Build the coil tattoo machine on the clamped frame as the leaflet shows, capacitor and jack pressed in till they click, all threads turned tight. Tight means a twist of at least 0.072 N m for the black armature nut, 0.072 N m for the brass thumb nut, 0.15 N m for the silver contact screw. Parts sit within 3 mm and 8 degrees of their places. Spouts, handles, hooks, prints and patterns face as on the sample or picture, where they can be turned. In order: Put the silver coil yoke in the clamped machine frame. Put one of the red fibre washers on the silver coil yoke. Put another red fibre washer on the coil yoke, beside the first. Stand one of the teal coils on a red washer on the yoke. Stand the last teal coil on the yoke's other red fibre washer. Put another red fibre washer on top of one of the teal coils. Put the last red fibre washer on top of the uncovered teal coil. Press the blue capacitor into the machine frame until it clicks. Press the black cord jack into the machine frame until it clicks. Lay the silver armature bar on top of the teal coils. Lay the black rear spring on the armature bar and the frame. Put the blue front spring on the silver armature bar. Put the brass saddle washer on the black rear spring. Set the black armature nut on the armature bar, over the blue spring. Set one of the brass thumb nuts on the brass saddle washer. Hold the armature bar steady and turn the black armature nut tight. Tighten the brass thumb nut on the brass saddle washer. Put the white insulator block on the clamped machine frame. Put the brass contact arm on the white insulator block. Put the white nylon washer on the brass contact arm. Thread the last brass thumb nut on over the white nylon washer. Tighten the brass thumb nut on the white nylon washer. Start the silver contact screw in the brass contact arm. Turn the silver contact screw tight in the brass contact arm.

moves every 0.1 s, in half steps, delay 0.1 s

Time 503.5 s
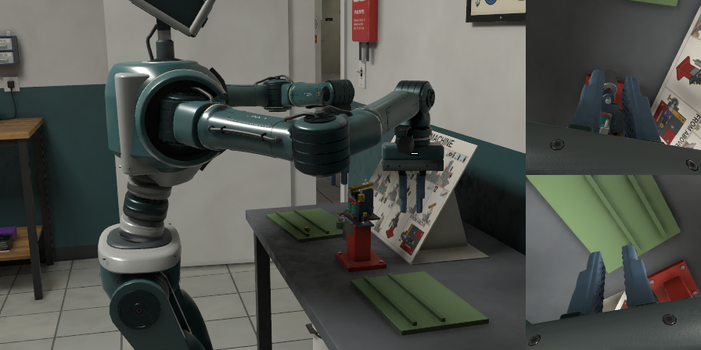C512 R570586557501600500401501514018e521543501 L542593640500600500595500530019e508544705

L471526536500422500500
L471526536500422500500
L471528536500422500500
L471528536500422502500
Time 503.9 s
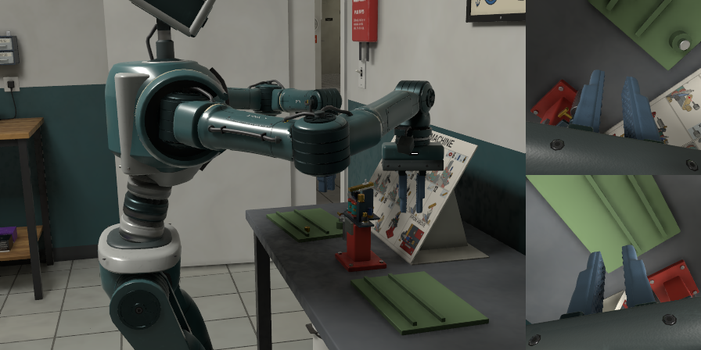C512 R570586557501600500401501514018e521543501 L535600649501600500559500581019e499549715

L471526536500422502500
L471526536502424500500
L471530536502424500500
L469536538500424500500
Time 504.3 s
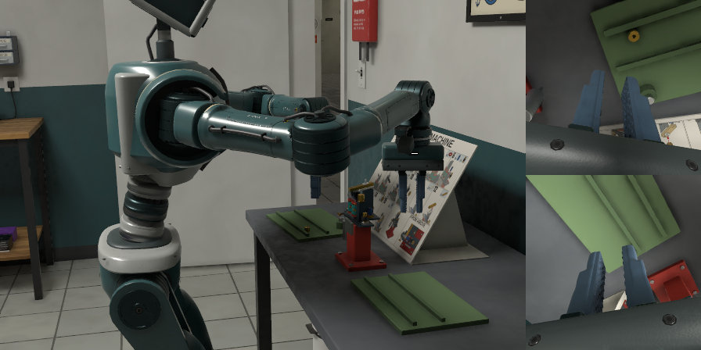C512 R570586557501600500401501514018e521543501 L529606656501600501506499600019e492553722

L473542533500432500500
L481550524500448502500
L490548511500470502500
L497544504500488500500e494512501
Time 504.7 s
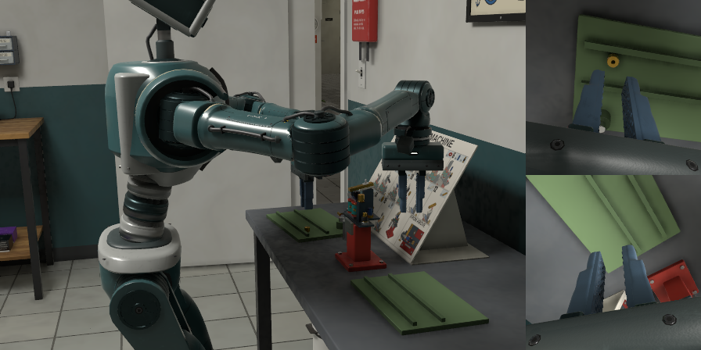C512 R570586557501600500401501514018e521543501 L525615662500600500470500595019e486556726

L502530500
L500514500
L500502500500500500500
hold
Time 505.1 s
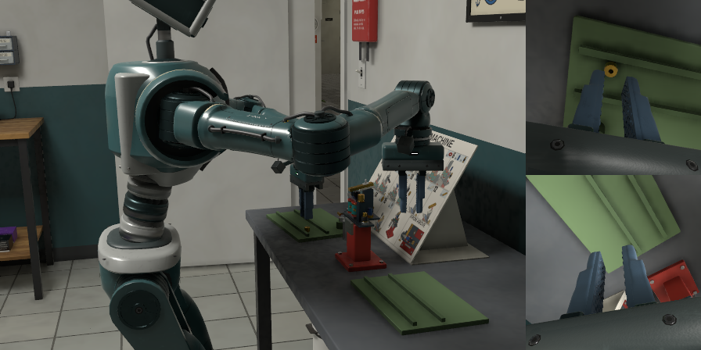C512 R570586557501600500401501514018e521543501 L524620662500600500467500594019e485558726

hold
L500500500
L500500500500498500504
L500502500500480500500
L502504498500460500500
L502506498500446500500
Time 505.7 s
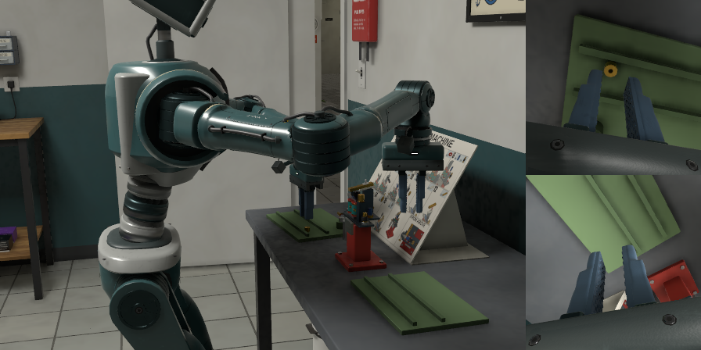C512 R570586557501600500401501514018e521543501 L524620662500600500462500592023e485558726

L502508498500442500500
L502518498500450500500
L502526498500464500500
L502528498500480500500
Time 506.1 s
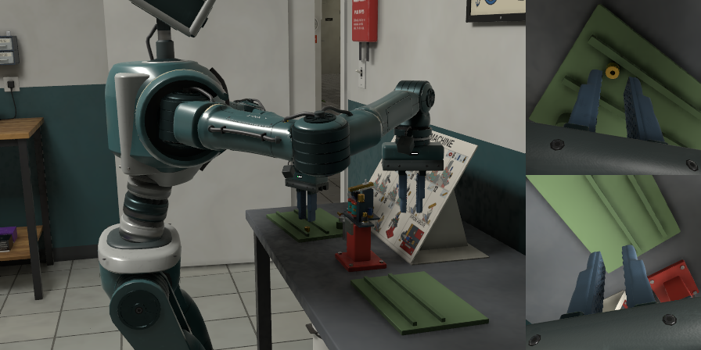C512 R570586557501600500401501514018e521543501 L525622662501600501430500571023e485561725

L500524500
L500514500
hold
hold
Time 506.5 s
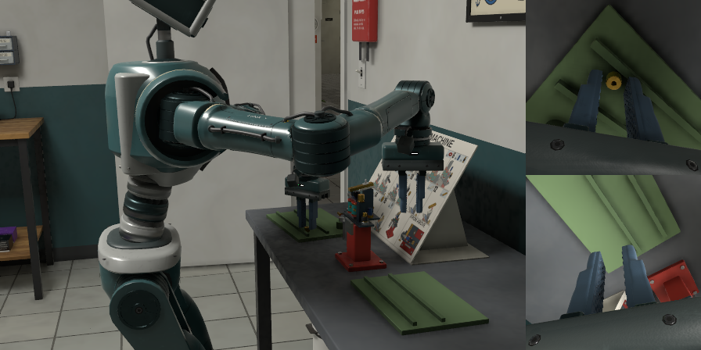C512 R570586557501600500401501514018e521543501 L525627661501600501424500565023e485564724

hold
L500500500500500500487
hold
hold
hold
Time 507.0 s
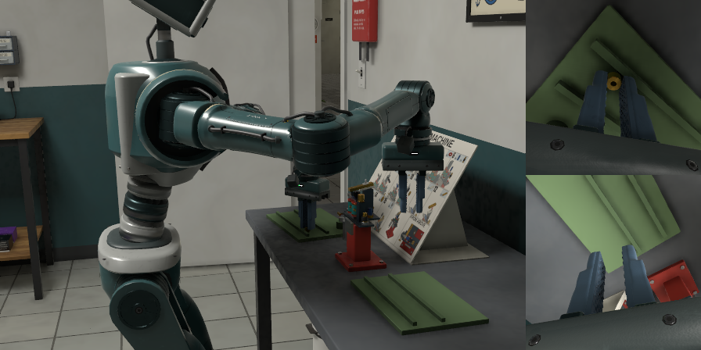C512 R570586557501600500401501514018e521543501 L525627661501600501424500565013e485564724

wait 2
L500478500
L502452498
L510426487500494500500
L522416469500486500500
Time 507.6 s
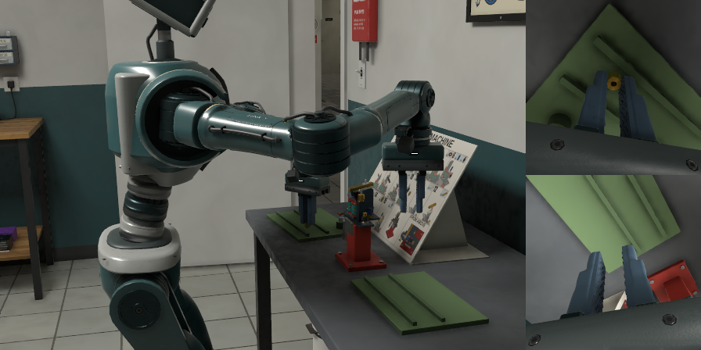C512 R570586557501600500401501514018e521543501 L525622661501600501424500565013e485562724

L539420447500478500500e562468458
L550430432500474500500e573472441
L554434427500470500500
L557434425500468500500
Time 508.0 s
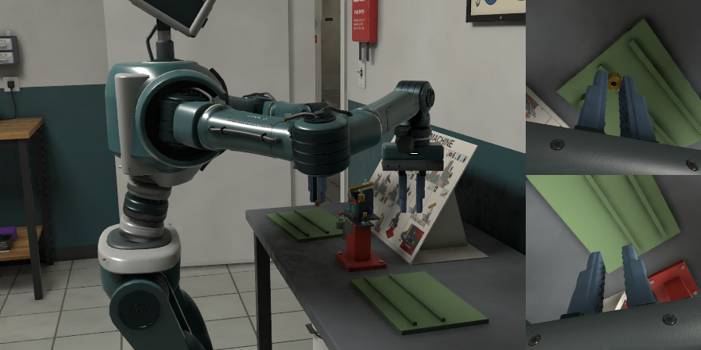C512 R570586557501600500401501514018e521543501 L533606651501600501415500553013e496556717

L557436425500470500500
L555436423500470500500e555450423
L555438425500470500500e547440424
L552438428498470500500e539446422
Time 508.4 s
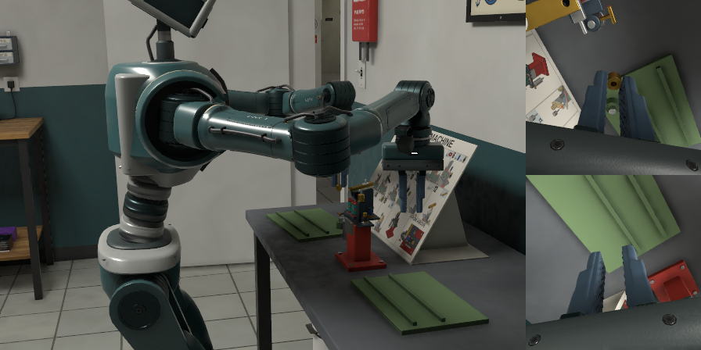C512 R570586557501600500401501514018e521543501 L545592635500600501405500532013e510549700

L547446438498474500500
L539458449498480500500
L527482465500486498500
L515504480500492498500
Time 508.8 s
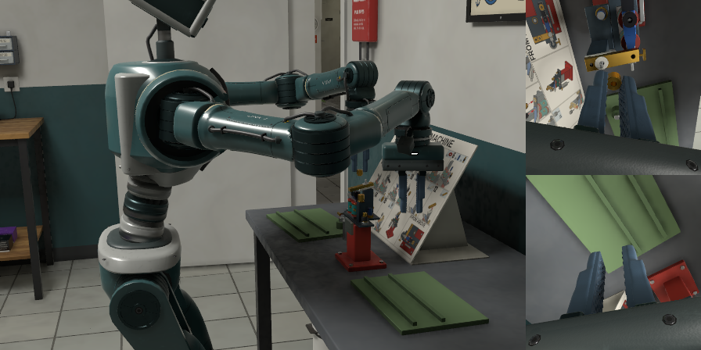C512 R570586557501600500401501514018e521543501 L555580622500600500401500514013e516540685

L505510493
hold
hold
hold
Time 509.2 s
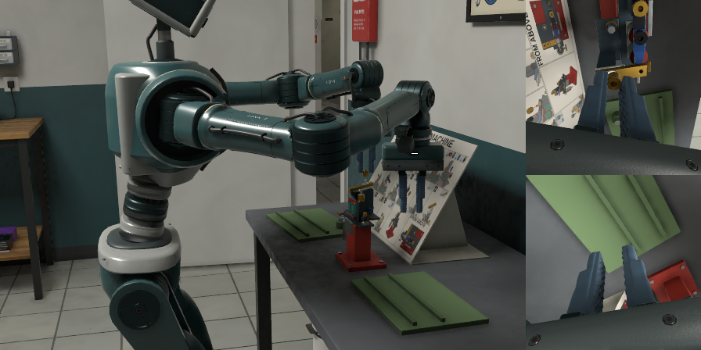C512 R570586557501600500401501514018e521543501 L556581619501600500401501510013e517539682

L503502510
L506502517502500500500
L504502515
L501502506
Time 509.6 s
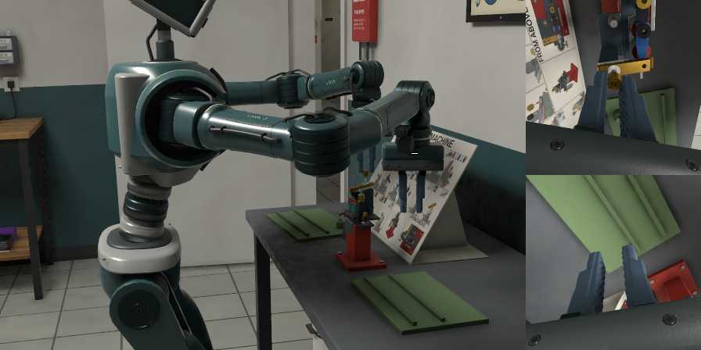C512 R570586557501600500401501514018e521543501 L557581622500600501401500510013e517540683

L500504500
L500506500
L500508500
L500510500
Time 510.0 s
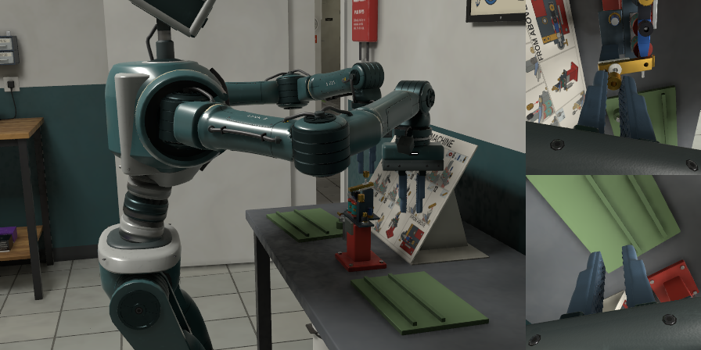C512 R570586557501600500401501514018e521543501 L557583622500600501401500510013e517540683

L500512500
L500512500
L500512500
hold
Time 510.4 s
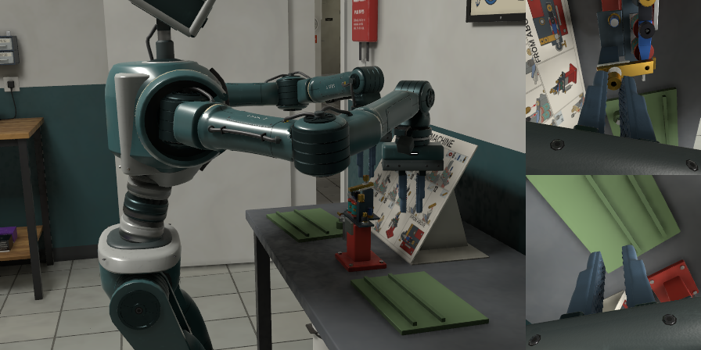C512 R570586557501600500401501514018e521543501 L557585622500600501401500510013e517541684

L500502500
hold
hold
L502500500500544500490
L502502500500588502500
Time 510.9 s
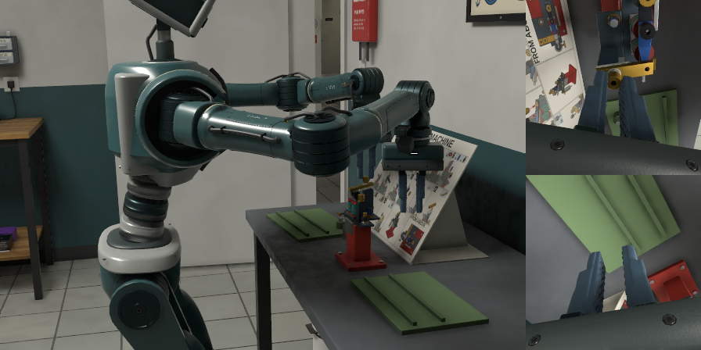C512 R570586557501600500401501514018e521543501 L557585622500600501401500510013e517541684

L500502500500606502500
L500502500502608500500
L500502500502610500500
L500502500500610502500
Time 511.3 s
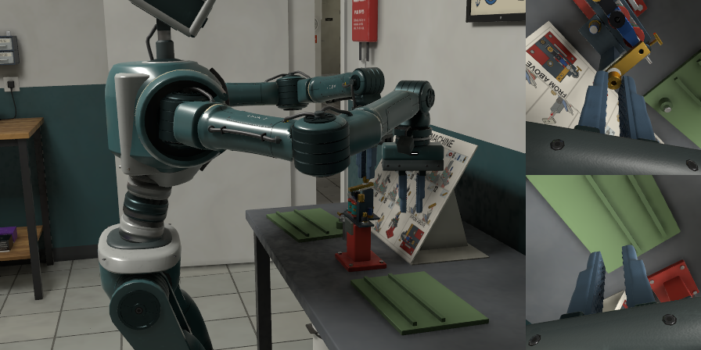C512 R570586557501600500401501514018e521543501 L557585622500600501430499572012e517541684

L500502502500610502500
L498502502500608500500
L498502502500608500500
L498502502502610502500
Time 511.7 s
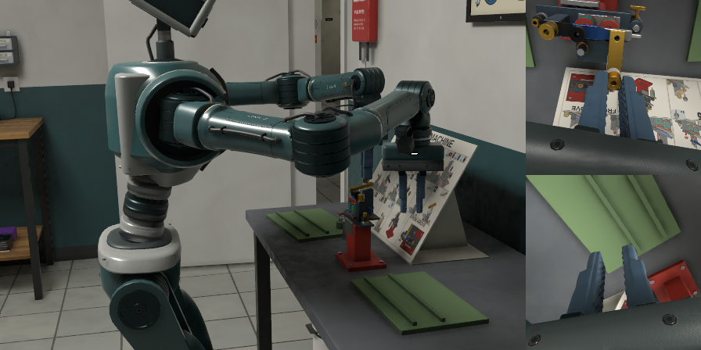C512 R570586557501600500401501514018e521543501 L557585621500600501502499600012e517540684

L499502504502610502500
L499502504502610502500
L499502504500608500500
L499502504500608500500
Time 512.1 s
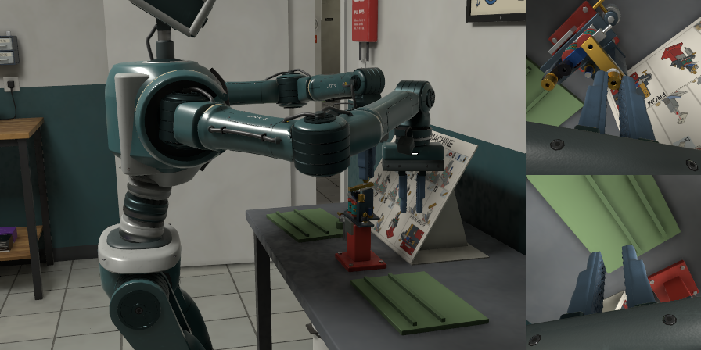C512 R570586557501600500401501514018e521543501 L557585621500600501579499561012e517539683

L499502506500608500500
L501502506502608500500
L501502506502610502500
L501502506502610500500
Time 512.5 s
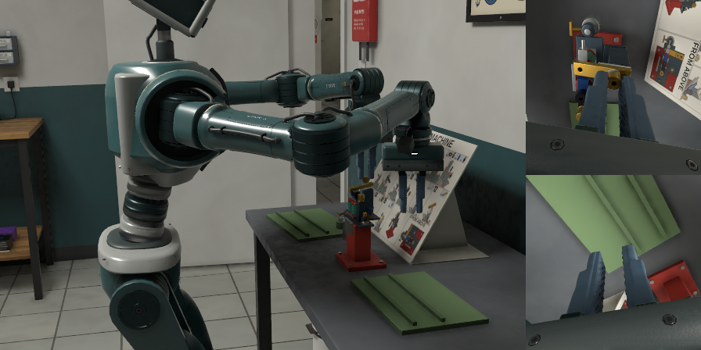C512 R570586557501600500401501514018e521543501 L557585621500600501600500496012e517539684

L501502504502608500500
L501502504502608500500
L503502504502610500500
L503502504500610502500
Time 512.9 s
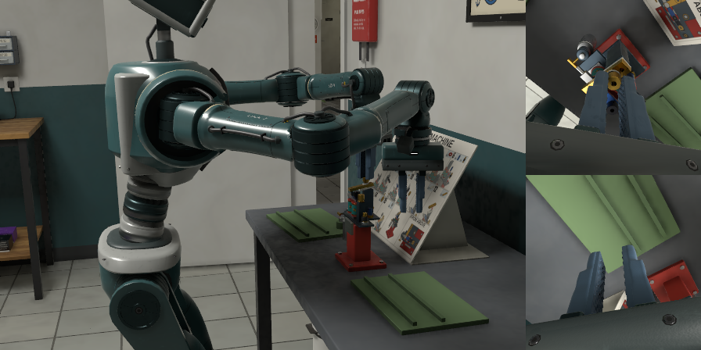C512 R570586557501600500401501514018e521543501 L557585621500600501560501420012e517538684

L503502504500608502500
L503502504500608500500
L504502503500608498500
L504502503500602498500
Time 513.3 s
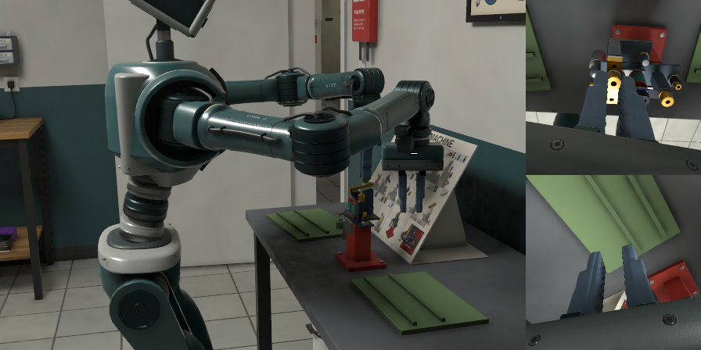C512 R570586557501600500401501514018e521543501 L557585621499600501484501401012e517538684

L504502503500564500500
hold
L504502503502504498500
hold
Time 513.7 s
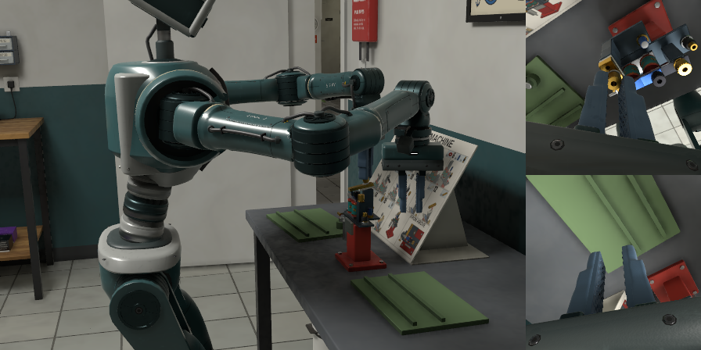C512 R570586557501600500401501514018e521543501 L557585621499600501448501414012e517538684

hold
L504502503500498500510
L504500503500490500506
L502500500500452498500
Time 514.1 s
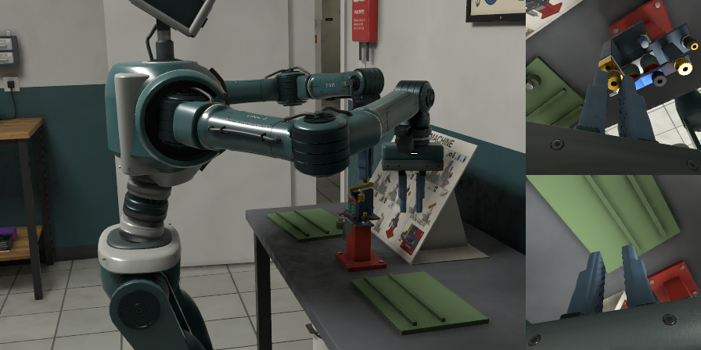C512 R570586557501600500401501514018e521543501 L557585622500600501448501415015e517538684

L500498498500412498500
L500500500500392498500
L500500500500386500500
L500500500500386500500
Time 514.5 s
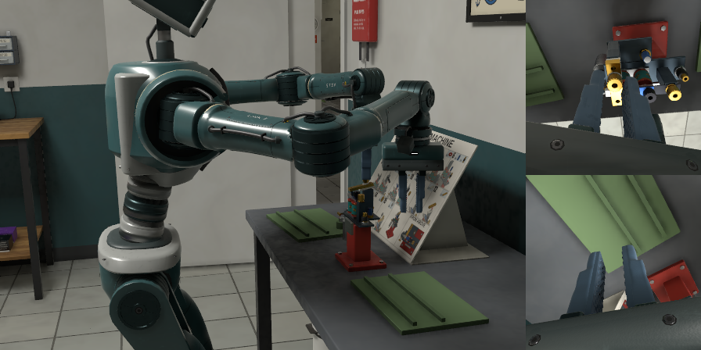C512 R570586557501600500401501514018e521543501 L557585622500600501498501400018e517538684

L500500500500386500500
L500500500502386498500
L500500500502386498500
L500500500500388498500
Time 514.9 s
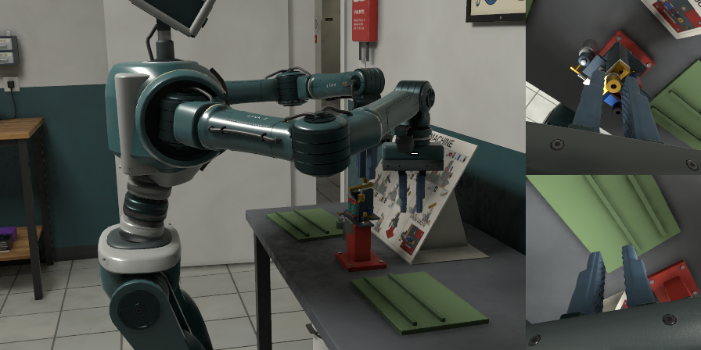C512 R570586557501600500401501514018e521543501 L557585622500600502579501439018e517538684

L500500500500388498500
L500500500500388500500e500510500
L500500500500386500500
L500500500500386498500
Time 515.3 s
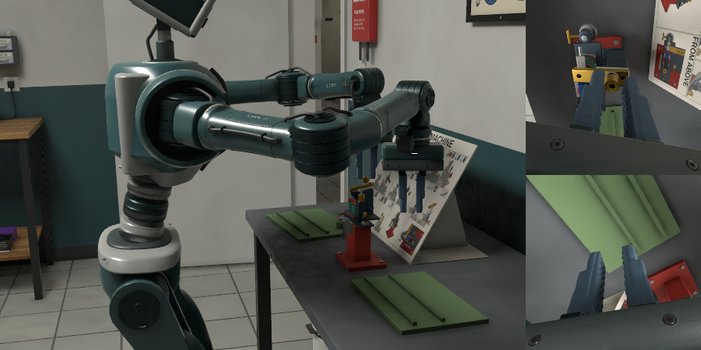C512 R570586557501600500401501514018e521543501 L557585622500600502600500506018e517539684

L500500500500386498500
L500500500500388498500
L500500500500386500500
L500500500500388500500
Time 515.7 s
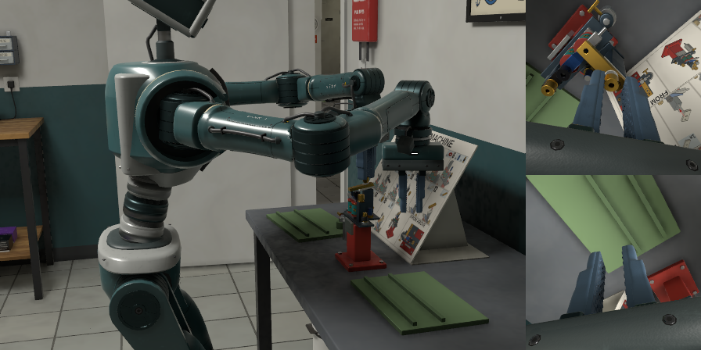C512 R570586557501600500401501514018e521543501 L557585622500600502563499577018e517539684

L500500500500386498500
L500500500500386498500
L500500500500388498500
L500500500500386500500
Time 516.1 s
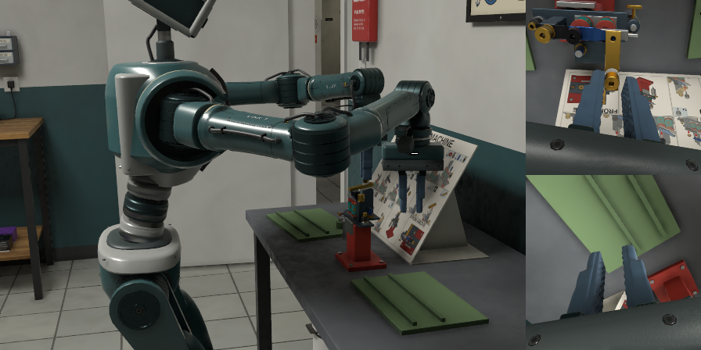C512 R570586557501600500401501514018e521543501 L557585622500600501487499599018e517540684

L500500500500386500500
L500500498500386500500e501510496
L500500500500386500500
L500500500502388500500
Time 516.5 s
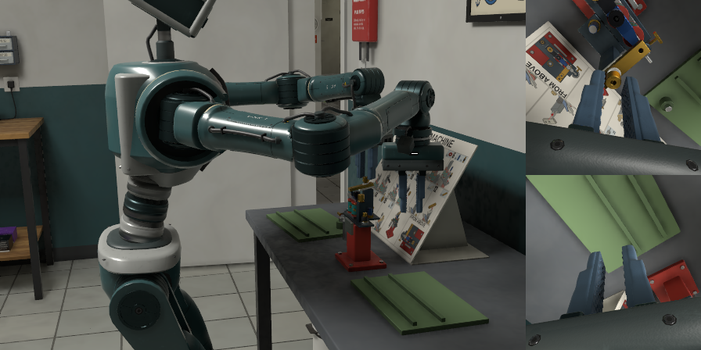C512 R570586557501600500401501514018e521543501 L557585622500600501418499557018e517540684

L500500500502396498500
L500500500500432498500
hold
L500500500500496500500
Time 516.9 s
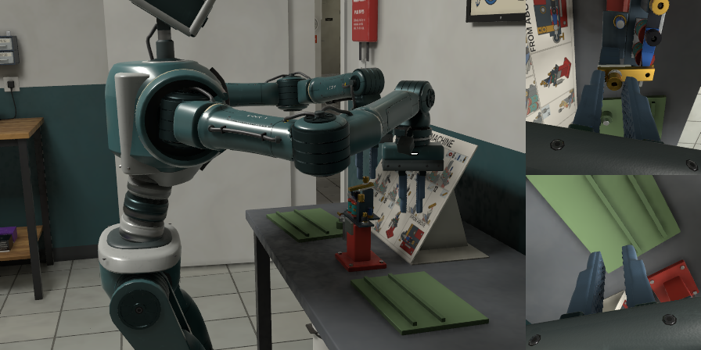C512 R570586557501600500401501514018e521543501 L557585622500600502400500492018e517541683

hold
hold
L500504500498500502482
L498508500496508501500
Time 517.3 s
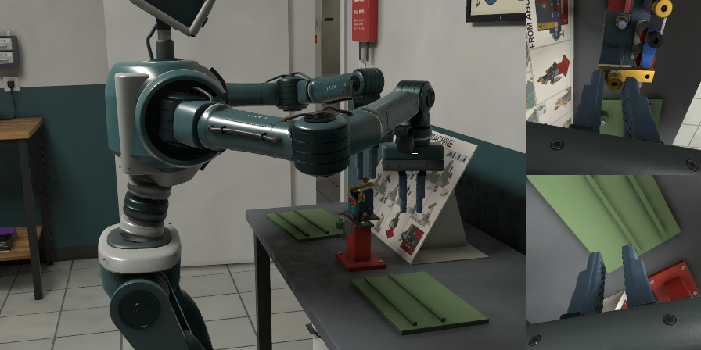C512 R570586557501600500401501514018e521543501 L557585621500600502401500490018e517541683

L500506500498546500500
L500506500500588500500
L500508500500610500500
L500508500500614500500
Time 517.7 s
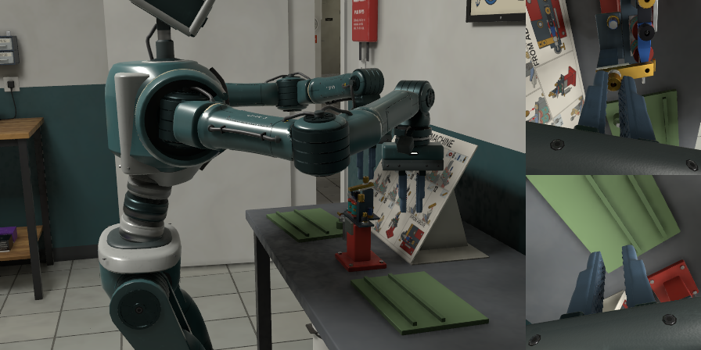C512 R570586557501600500401501514018e521543501 L557586621500600500402500521013e517541684

L500508500500616500500
L500508500500614500500
L500508500498616500500
L500508500498614500500
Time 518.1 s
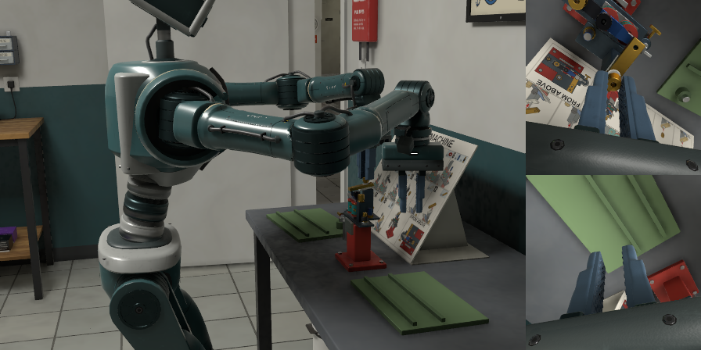C512 R570586557501600500401501514018e521543501 L557586621500600500449500586013e517541684

L500508500500614500500
L500508500500610500500
L500508500500586500500
L500508502500558500500
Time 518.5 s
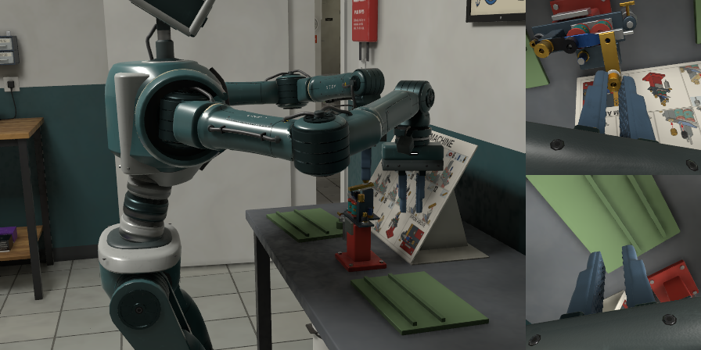C512 R570586557501600500401501514018e521543501 L557586621500600500527500596012e517540684

L500508502500542500500
L500508502500538500500
L500508502500538500500
L500508502500544500500
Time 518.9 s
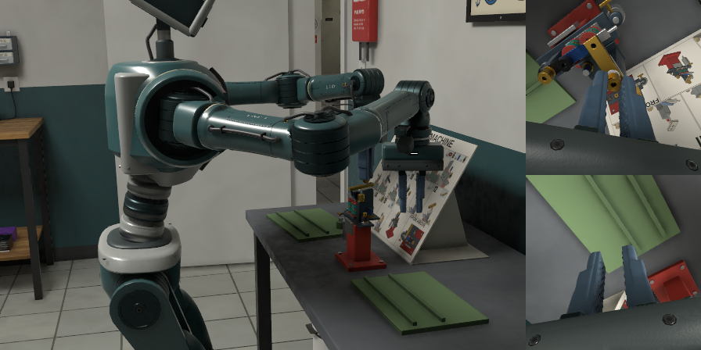C512 R570586557501600500401501514018e521543501 L557586621500600500561500579012e517540684

L500508502500570500500
L500508502500596500500
L500508502500610500500
L500508502500614500500
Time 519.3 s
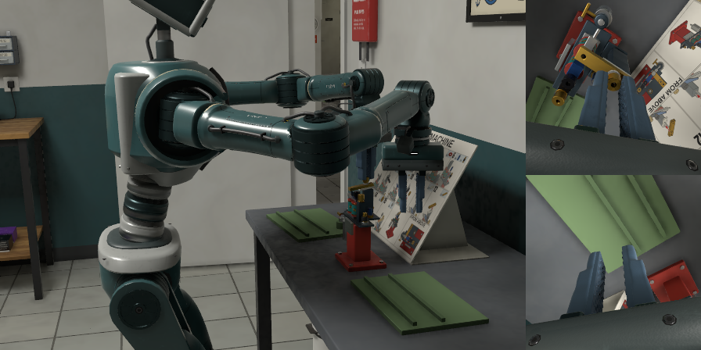C512 R570586557501600500401501514018e521543501 L557586621500600500594500535012e517539684

L500508502500616500500
L500508502500614500500
L500508502500614500500
L500508502500614500500
